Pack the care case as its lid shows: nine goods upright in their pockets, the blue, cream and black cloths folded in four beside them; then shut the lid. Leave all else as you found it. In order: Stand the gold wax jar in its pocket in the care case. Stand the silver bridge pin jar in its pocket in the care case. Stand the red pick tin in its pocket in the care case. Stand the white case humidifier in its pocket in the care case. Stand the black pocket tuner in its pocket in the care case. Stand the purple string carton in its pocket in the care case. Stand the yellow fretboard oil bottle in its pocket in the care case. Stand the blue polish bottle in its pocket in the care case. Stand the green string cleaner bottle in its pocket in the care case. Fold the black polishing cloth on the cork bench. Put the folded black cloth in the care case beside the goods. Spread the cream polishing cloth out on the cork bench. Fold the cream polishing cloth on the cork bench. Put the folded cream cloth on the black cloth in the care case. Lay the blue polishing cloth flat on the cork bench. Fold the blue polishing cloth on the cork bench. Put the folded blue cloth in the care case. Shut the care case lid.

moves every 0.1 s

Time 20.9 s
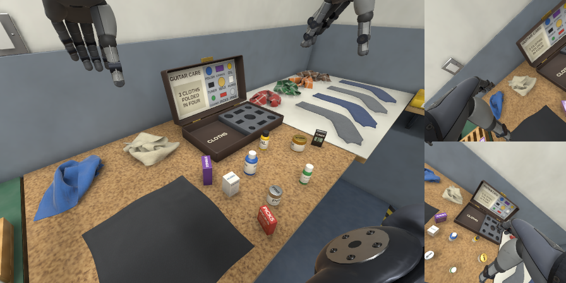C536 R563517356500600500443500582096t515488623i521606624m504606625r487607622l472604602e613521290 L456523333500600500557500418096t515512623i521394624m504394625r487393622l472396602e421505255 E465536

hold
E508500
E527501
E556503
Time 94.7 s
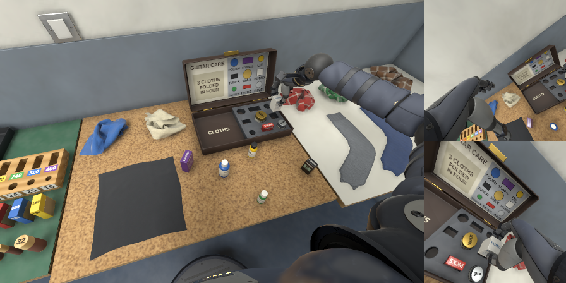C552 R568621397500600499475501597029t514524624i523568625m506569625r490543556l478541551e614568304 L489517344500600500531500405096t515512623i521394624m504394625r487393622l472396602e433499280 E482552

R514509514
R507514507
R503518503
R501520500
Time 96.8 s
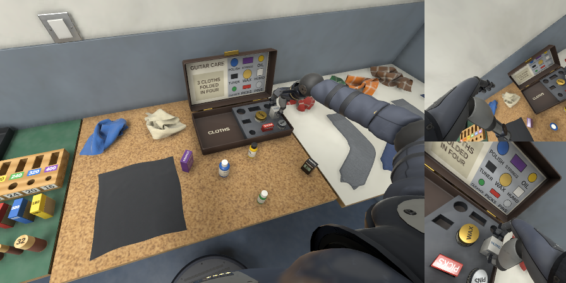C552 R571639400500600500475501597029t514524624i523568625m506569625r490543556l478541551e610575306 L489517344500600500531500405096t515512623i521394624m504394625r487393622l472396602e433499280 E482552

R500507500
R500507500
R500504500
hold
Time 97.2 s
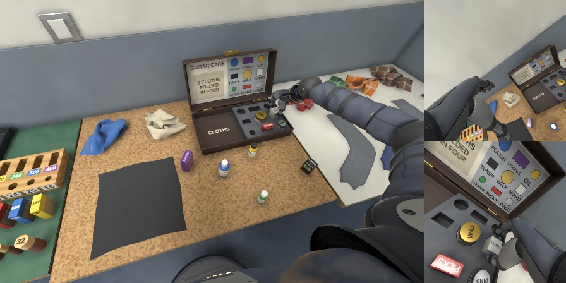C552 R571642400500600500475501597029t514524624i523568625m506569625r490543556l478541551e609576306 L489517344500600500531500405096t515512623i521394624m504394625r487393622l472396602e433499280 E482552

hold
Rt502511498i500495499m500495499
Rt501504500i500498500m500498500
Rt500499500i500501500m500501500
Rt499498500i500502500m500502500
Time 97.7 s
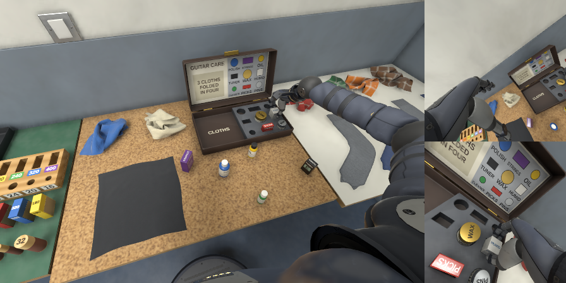C552 R571642400500600500475501597031t515523625i524569625m506569626r490543556l478541551e609576306 L489517344500600500531500405096t515512623i521394624m504394625r487393622l472396602e433499280 E482552

Rt500497500i500503500m500503500
Rt500496500i500504500m500504500
Rt500496500i500504500m500505500r500498503l500499502
Ri500503500r500498506l501498505
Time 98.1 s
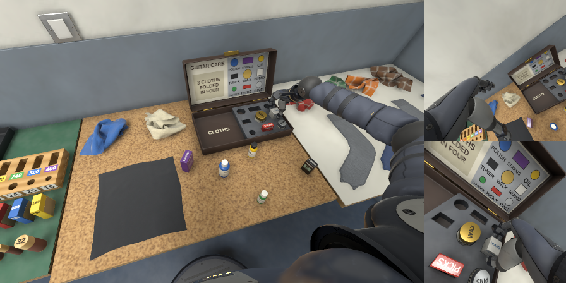C552 R571641400500600500475501597040t514519625i524573625m506574626r490542557l478541552e609576306 L489517344500600500531500405096t515512623i521394624m504394625r487393622l472396602e433499280 E482552

Ri500502500r500499504l500499504
Rr500500502
Rt501500500r500500502l500500502
hold
Rr500500502
Rr500500502l500500502
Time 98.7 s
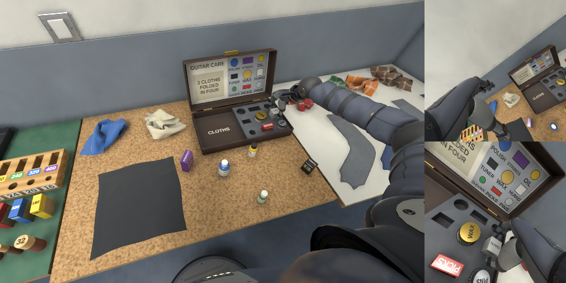C552 R571641400500600500475501597043t515518625i524575625m506576626r490541564l478540558e609576306 L489517344500600500531500405096t515512623i521394624m504394625r487393622l472396602e433499280 E482552

Rr500500502
R500499500r500500502
R500493500l501500501
R500485499i500501500r500499501
R500476498r500499501
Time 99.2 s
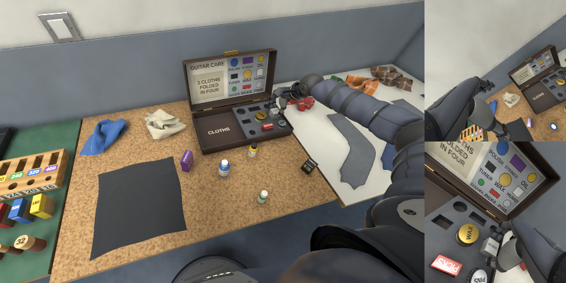C552 R571637400500600500475501597043t515518625i524576625m506576626r490541565l479540559e610575305 L489517344500600500531500405096t515512623i521394624m504394625r487393622l472396602e433499280 E482552

R501471496e508485498
R502475491500503500500
R505484485500507500500
R506493480500511500500
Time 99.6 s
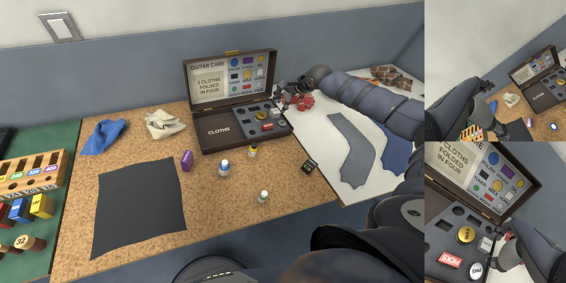C552 R572628396500600500482500598043t515518625i524576625m506576626r490540566l479540559e615570303 L489517344500600500531500405096t515512623i521394624m504394625r487393622l472396602e433499280 E482552

R507498479500515500500
R507500475500517500500
R507500473500517500500
R508500471500517500500
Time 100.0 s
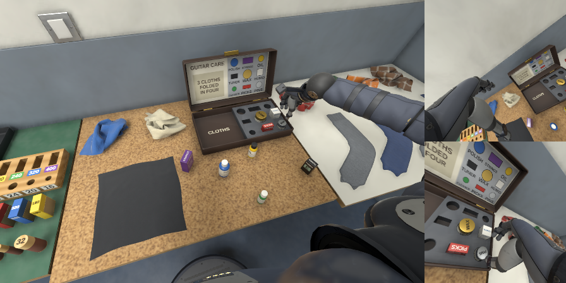C552 R575628385501600500506500600043t515518625i524576625m506576626r490540566l479540559e620567296 L489517344500600500531500405096t515512623i521394624m504394625r487393622l472396602e433499280 E482552

R509500471499517501500i500499500
R509500471499518501500m500499500
R509500472500518500500
R508500472500517500500
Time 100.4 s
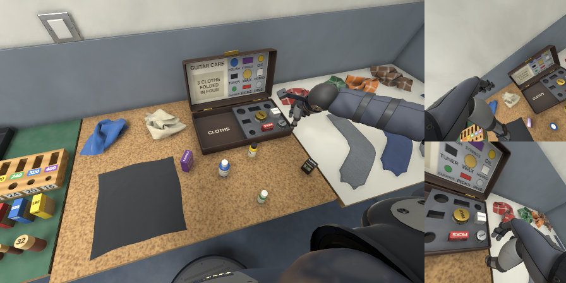C552 R579628373500600501531499595042t515518625i524575625m506575626r490540566l479540559e624563290 L489517344500600500531500405096t515512623i521394624m504394625r487393622l472396602e433499280 E482552

R508500472499517500500
R508500471499517500500
R509500471500517500500
R509500471500517500500
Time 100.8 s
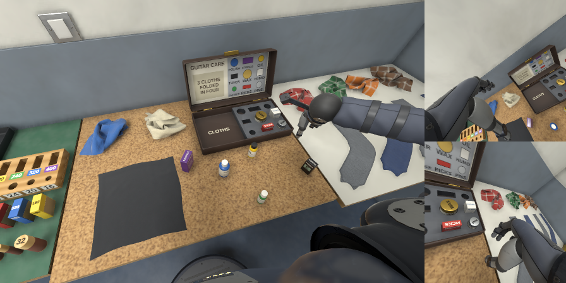C552 R583628360500600501554500584042t515518625i524575625m506575626r490540566l479540559e627559286 L489517344500600500531500405096t515512623i521394624m504394625r487393622l472396602e433499280 E482552

R509500472499517500500t500501500i500499500
R508501472499517500500
R508500471499517500500
R508500471499517500500
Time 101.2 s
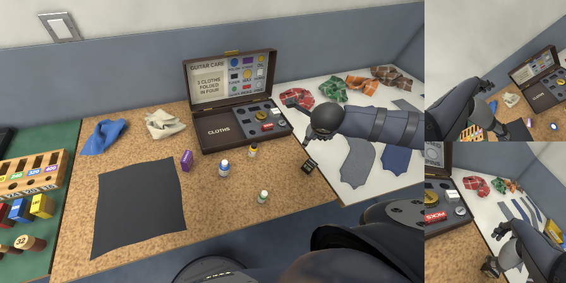C552 R586628348499600500573500568041t515519625i524575625m506575626r490540566l479540559e629556283 L489517344500600500531500405096t515512623i521394624m504394625r487393622l472396602e433499280 E482552

R508500472500517500500m500499500
R507501477500515500500
R505502483499512499500
R504507485499507500500
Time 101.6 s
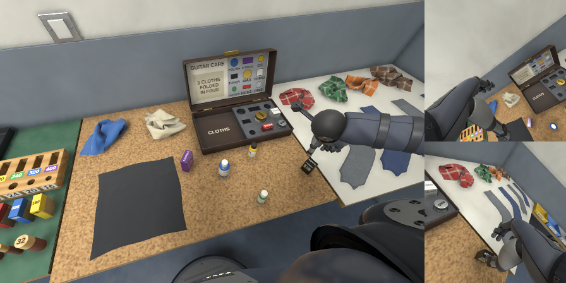C552 R589629339500600500586500552041t515519625i524574625m506574626r490540566l479540559e629554282 L489517344500600500531500405096t515512623i521394624m504394625r487393622l472396602e433499280 E482552

R503512485
R503512488
R501509492
R500505496
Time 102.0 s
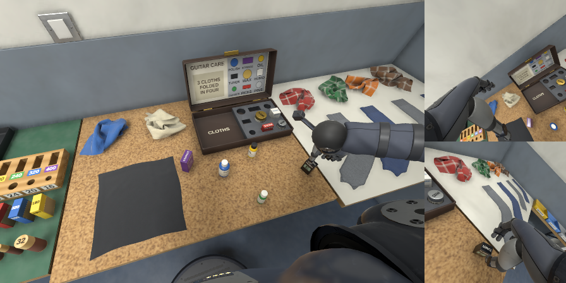C552 R590634335499600500586500551041t515519625i524574625m506574626r490540566l479540559e630553280 L489517344500600500531500405096t515512623i521394624m504394625r487393622l472396602e433499280 E482552

hold
hold
hold
R500504500500499499500t500501500m500499500
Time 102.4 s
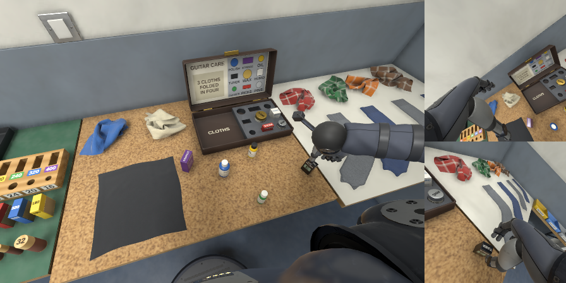C552 R590634335500600500586500551041t515519625i524574625m506574626r490540566l479540559e630553280 L489517344500600500531500405096t515512623i521394624m504394625r487393622l472396602e433499280 E482552

R499508501500498499500t500506499i500497500m500497499r500500499l500500499
R498512502500498500500t500503500m500497500r500500501l500499500
R499515502500498500500t500505499m500497499r500500499
R500516501t500499500m500501500r500500501
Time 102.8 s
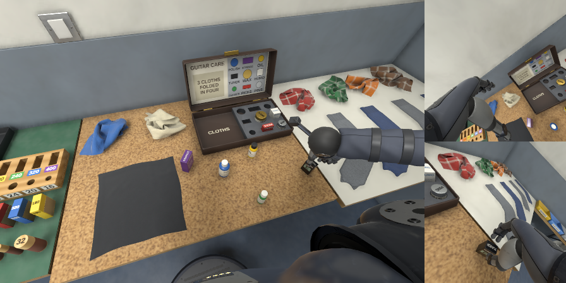C552 R590639335500600500584500553034t515523624i524572625m506571625r490540566l479539559e629556282 L489517344500600500531500405096t515512623i521394624m504394625r487393622l472396602e433499280 E482552

R499515500500499500500t500499500m500501500
R500512500m500500501
R500508500
R500504500
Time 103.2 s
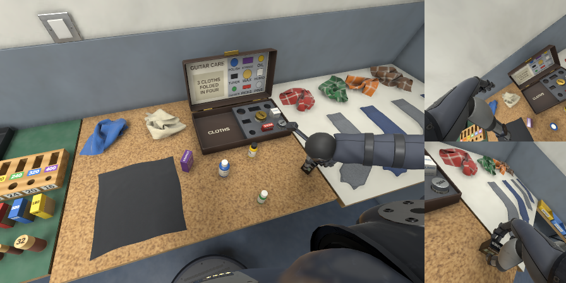C552 R590644335500600500584500554034t515522624i524572625m506571626r490540566l479539559e629559283 L489517344500600500531500405096t515512623i521394624m504394625r487393622l472396602e433499280 E482552

hold
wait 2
Rt500504500i500495500m500494499
hold
Rt500504500i500495500m500494500
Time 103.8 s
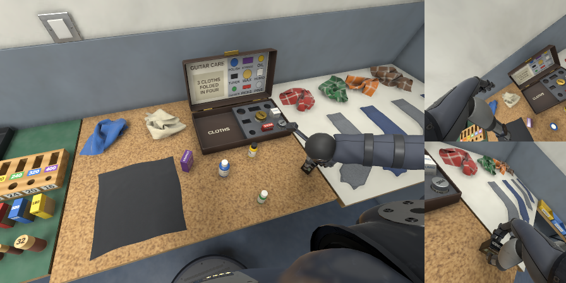C552 R590644335500600500584500554027t515525624i524568625m506567625r490540566l479539559e629559283 L489517344500600500531500405096t515512623i521394624m504394625r487393622l472396602e433499280 E482552

Rt500504500i500495500m500496500
Ri500495500m500496500
Rt500504500i500495500m500495500
Rt500499500i500495500m500495500
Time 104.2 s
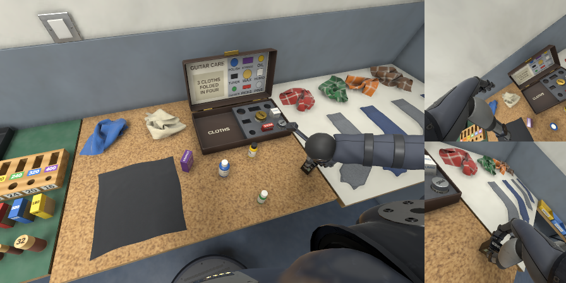C552 R590644335500600500584500554020t515528624i524563626m506562625r490540566l479539559e629559283 L489517344500600500531500405096t515512623i521394624m504394625r487393622l472396602e433499280 E482552

Rt500503499i500498499m500499499
Rt501511497i499496498m500497498r500500498l500501498
Rt501519495i499494498m500495497r500500497l501500497
Rt502519495i499492498m500492497r500500497l501501497
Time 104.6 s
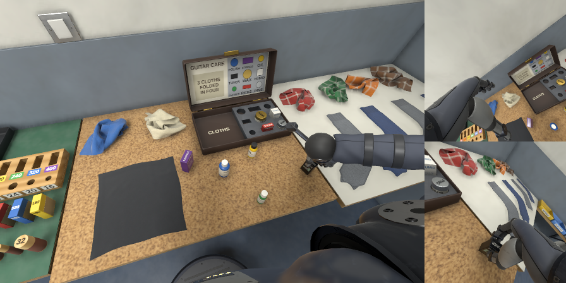C552 R590644335500600500584500554018t515529624i524562625m506562625r490540565l479539558e629559283 L489517344500600500531500405096t515512623i521394624m504394625r487393622l472396602e433499280 E482552

Ri499491497r500500497l501501497
Ri498490497m499491496r500500497
Rr500500497l500500498
Rt501518495r500500497l500500498
